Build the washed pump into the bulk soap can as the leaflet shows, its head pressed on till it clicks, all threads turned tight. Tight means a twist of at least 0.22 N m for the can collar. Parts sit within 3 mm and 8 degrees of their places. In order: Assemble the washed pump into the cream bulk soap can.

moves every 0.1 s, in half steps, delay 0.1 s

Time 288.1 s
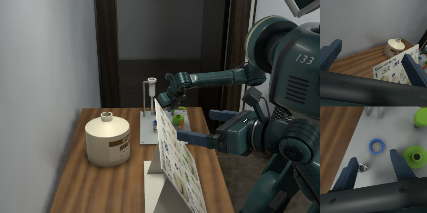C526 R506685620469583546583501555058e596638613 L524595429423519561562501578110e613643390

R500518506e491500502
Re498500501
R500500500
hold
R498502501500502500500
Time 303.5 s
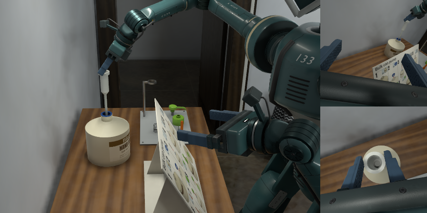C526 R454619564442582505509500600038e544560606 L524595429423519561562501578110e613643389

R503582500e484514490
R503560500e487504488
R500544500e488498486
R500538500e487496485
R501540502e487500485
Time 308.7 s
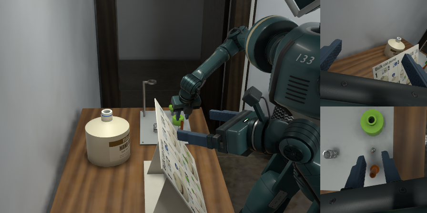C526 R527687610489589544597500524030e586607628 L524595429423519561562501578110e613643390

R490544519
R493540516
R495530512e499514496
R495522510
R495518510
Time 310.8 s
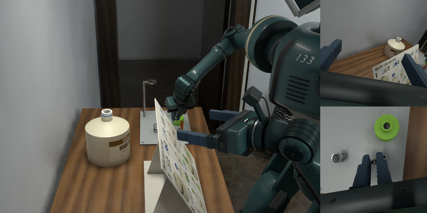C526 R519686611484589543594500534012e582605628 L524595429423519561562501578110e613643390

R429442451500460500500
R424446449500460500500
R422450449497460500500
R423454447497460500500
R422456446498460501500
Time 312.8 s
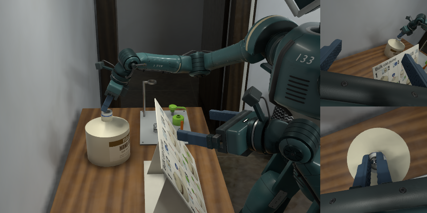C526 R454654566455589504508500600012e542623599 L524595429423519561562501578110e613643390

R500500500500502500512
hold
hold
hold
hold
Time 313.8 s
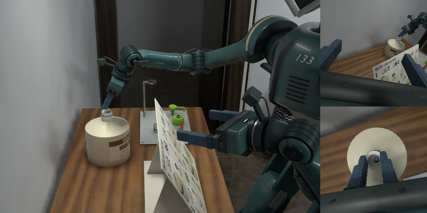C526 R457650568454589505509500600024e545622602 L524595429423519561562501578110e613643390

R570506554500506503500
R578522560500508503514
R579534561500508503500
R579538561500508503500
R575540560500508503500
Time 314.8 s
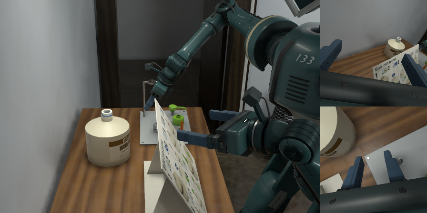C526 R495668598449585512522500598038e571575627 L524595429423519561562501578110e613643390

R561558550501508502500
R548556543500506503500
R532548531
R513534518500502500500
R504520507
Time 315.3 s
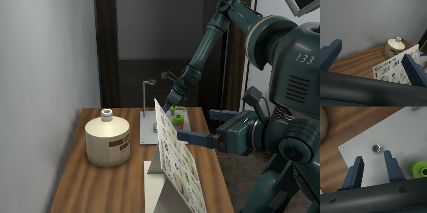C526 R506681607448584514526500597038e573576627 L524595429423519561562501578110e613643390

hold
hold
hold
R490514501
R480528504
R474538507
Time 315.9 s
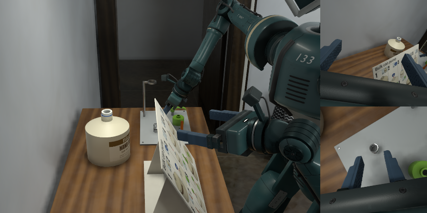C526 R505683608448584514526500596038e572578628 L524595429423519561562501578110e613643390

R474540507
R477534504
R481526503501500502500
R484522503
R487520503
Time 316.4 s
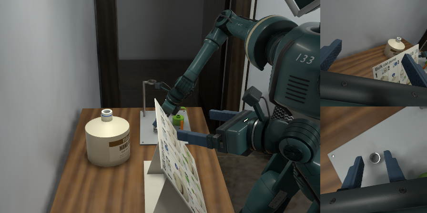C526 R499692609448584514527500596038e572591628 L524595429423519561562501578110e613643390

hold
hold
R500500500
hold
R500500500500500500478
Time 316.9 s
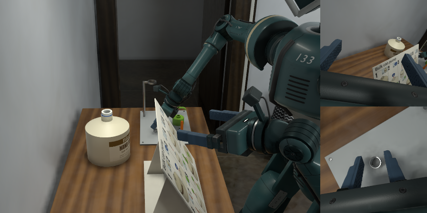C526 R498695610448584515527500596038e572595628 L524595429423519561562501578110e613643390

hold
hold
hold
hold
hold
R500484500
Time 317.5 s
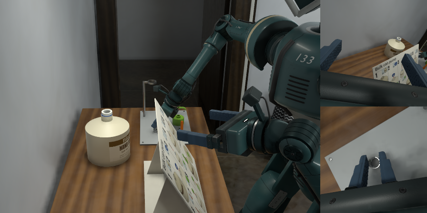C526 R498694610448584515527500596020e572595628 L524595429423519561562501578110e613643390

R495464497
R483440486500498500500
R471426472500496500500
R458420460500494500500
R450424451500492500500
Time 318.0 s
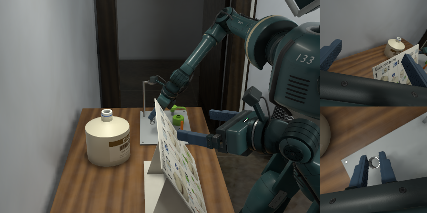C526 R493681606447584514525500597020e572588628 L524595429423519561562501578110e613643390

R443428443500492500500
R439432439500492500500
R438434437500492500500
R435436437500492500500
R434440435500492500500
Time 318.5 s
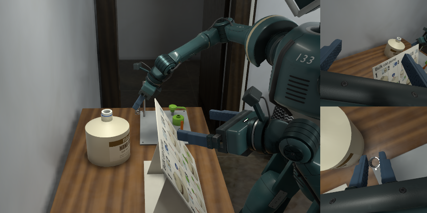C526 R478662590447584510518500598020e569597626 L524595429423519561562501578110e613643390

R434442435500492503500
R433446434500494503500
R433448434501494502500
R436460434501492502500
R443472443501494502500
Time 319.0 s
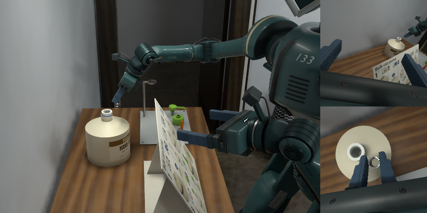C526 R459647572446584506510500599020e550617610 L524595429423519561562501578110e613643390

R462492462500496500500
R479508479
R492512491
hold
R500500500
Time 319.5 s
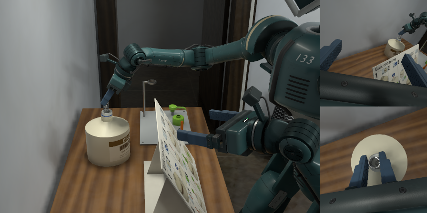C526 R454647566446584505509500600020e544619604 L524595429423519561562501578110e613643390

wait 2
R500508500
R500518500
R500524500
R500524500
R501522502
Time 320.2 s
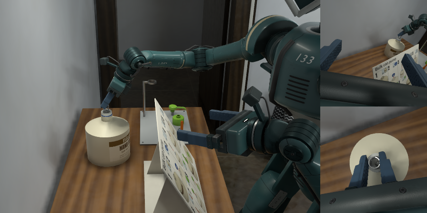C526 R454650566446584505509500600020e545620604 L524595429423519561562501578110e613643390

R500518500
R500510500
hold
hold
hold
R500500500500500500511
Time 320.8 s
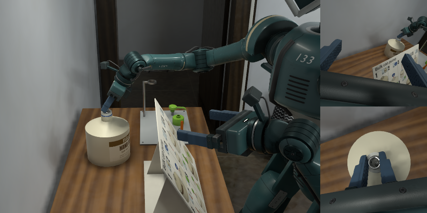C526 R454654566446584505509500600020e545621604 L524595429423519561562501578110e613643390

hold
hold
hold
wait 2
R505484503
R513470510
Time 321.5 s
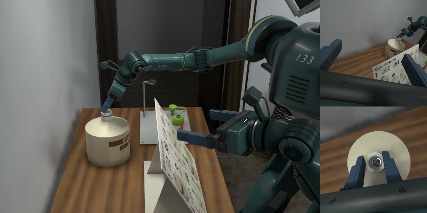C526 R454653566446584505509500600031e545621604 L524595429423519561562501578110e613643390

R536468527500502500500
R561480543
R582496553499504498500
R591510554499504498505
R595518550499504498500
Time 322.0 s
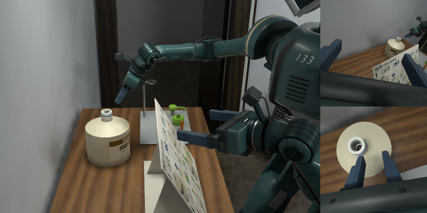C526 R471649577446584506511500599034e559611619 L524595429423519561562501578110e613643390

R597522549
R599526544500504497500
R599528542e546340516
R599530539500504497500e534358497
R599530539497504497500e535388488
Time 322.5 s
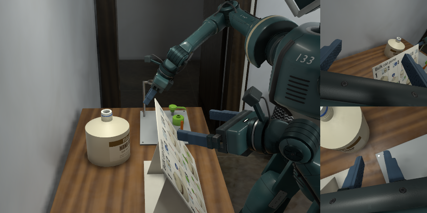C526 R494655587447584508513499599036e573581628 L524595429423519561562501578110e613643390

R601532538497504497500
R599532536
R598534532500504497500
R594536530
R573532524e553514513
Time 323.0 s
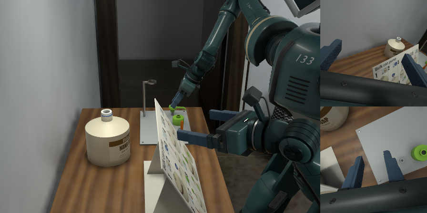C526 R522665596448585509517500599036e584561626 L524595429423519561562501578110e613643389

R551526517e571540521
R540524510e577552519
R539524509500502497500e573552511
R529526506e560550509
R518524506e541544505
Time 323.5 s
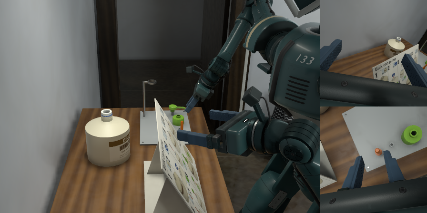C526 R533671600449586509518500598036e600570629 L524595429423519561562501578110e613643390

R507516505e521524503
hold
hold
R493514501e494520502
R484530503e488540505
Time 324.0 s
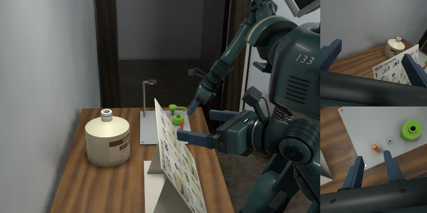C526 R534674600449586509518500598036e605576630 L524595429423519561562501578110e613643390

R475542505e482548507
R473546505e483554504 Le500500500
R475542505e487550503 Le500500500
R480536504e490540501
R483530504e490530501
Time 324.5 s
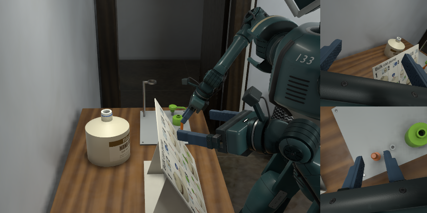C526 R527685602450586509518500598036e601590631 L524595429423519561562501578110e613643389

R484524503e489526499
R490514501e494516500
Re497506500
hold
hold
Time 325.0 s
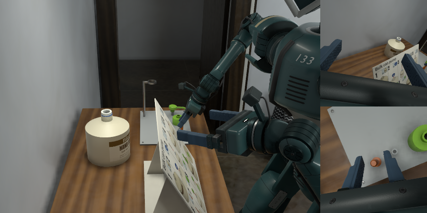C526 R525689602450586509518500598036e599594631 L524595429423519561562501578110e613643389

R500500500500498500471
hold
hold
hold
hold
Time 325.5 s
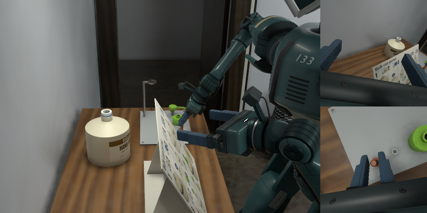C526 R525689602449586509517500599013e599593631 L524595429423519561562501578110e613643389

hold
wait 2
R499482498
R492462497
R471444491
R444434484
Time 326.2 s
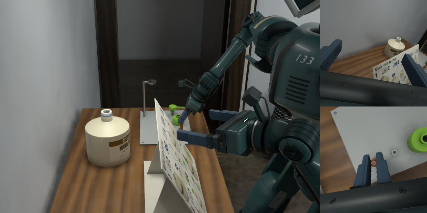C526 R524684602450586509517500598011e601591631 L524595429423519561562501578110e613643389

R427432476500498500500
R417434471501496502500
R413438469501496502500
R410440466
R409442465500498500500
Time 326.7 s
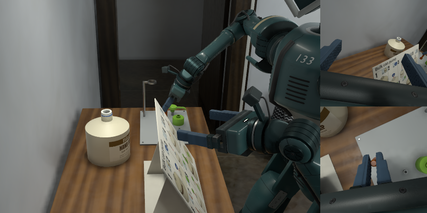C526 R506668596449586508515500599011e590590631 L524595429423519561562501578110e613643389

R409444462500496500500
R411446461
R413448456501496502500
R413448454501496502500
R413448451e418478463 Le500498500
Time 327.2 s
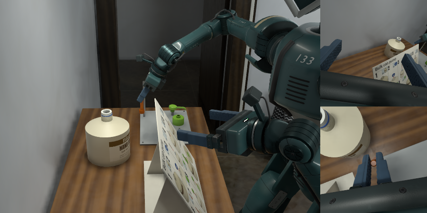C526 R480651584449586506512500599011e564588625 L524595429423519561562501578110e613643389

R415450449500496500500e417474455
R416452448e424472452
R425462446
R434470448500498503500
R456490461
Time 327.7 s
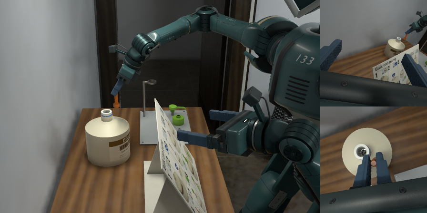C526 R459639570449586505510500600011e544582612 L524595429423519561562501578110e613643389

R476508478
R489510491
hold
hold
hold
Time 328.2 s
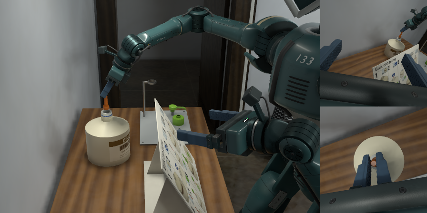C526 R454640566448586504509500600011e540582609 L524595429423519561562501578110e613643389

R500508500
R500516497
R500522497500500497500
R500522497
R500522500
R500524500
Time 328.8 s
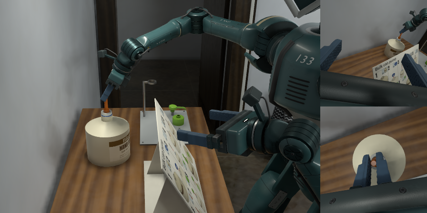C526 R454644565449586504509500600011e540584608 L524595429423519561562501578110e613643389

R500524500
R500522500
R500512500
R500504500
hold
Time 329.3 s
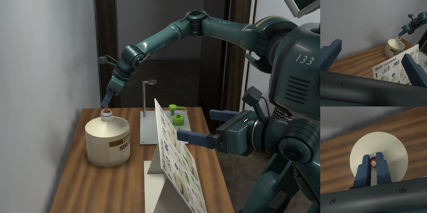C526 R454649565449586505509500600011e539585608 L524595429423519561562501578110e613643389

hold
R500500500500500500515
hold
hold
hold
hold
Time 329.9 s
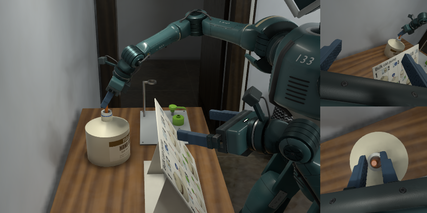C526 R454649565449586504509500600026e539585608 L524595429423519561562501578110e613643389

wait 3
R503482503
R509462508500498500500
R528454526499488496500
R551462544499478490500
R569484562500472484500
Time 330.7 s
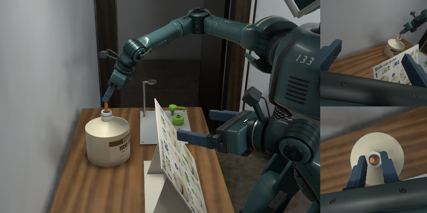C526 R456643568450587503505500600026e543584611 L524595429423519561562501578110e613643389

R580510571501470483540
R582528574501468483540
R582538574503468482540
R582542574504468483533
R581546573504468483500
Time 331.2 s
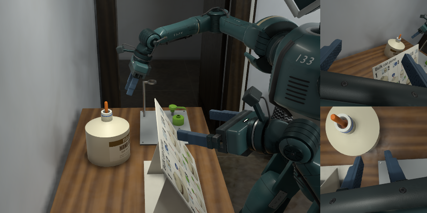C526 R479647588465593491475500597048e567588626 L524595429423519561562501578110e613643389

R580550571505468485500
R577552571507466484500
R577554571507466484500
R577556571508468485500
R577558571510468487500e545510506 Le501500502
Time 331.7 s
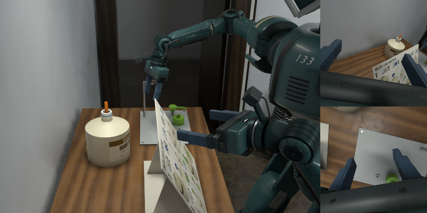C526 R498659605480597489450500587067e579590630 L524595429423519561562501578110e613643389

R574558571510468487500
R571560568511468488500
R571564568512468487500
R565564563512470490500
R555562555511472491500
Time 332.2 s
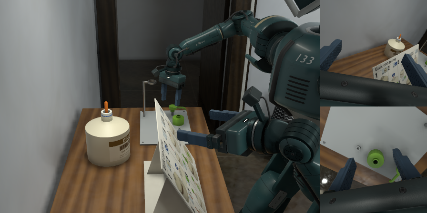C526 R517675623495600495427500569067e589591631 L524595429423519561562501578110e613643390

R538552536508482493500e499504498
R518538518504492499500
R505518506
R504506502502500499500
R500500500
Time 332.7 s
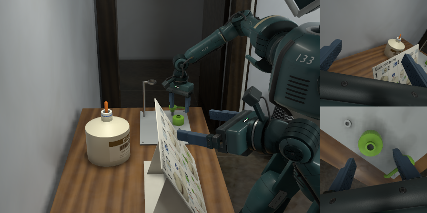C526 R526687631499600500418500557067e589591631 L524595429423519561562501578110e613643390

R500500500500500500500
R500500500
R499502498
R495508491
R493518482
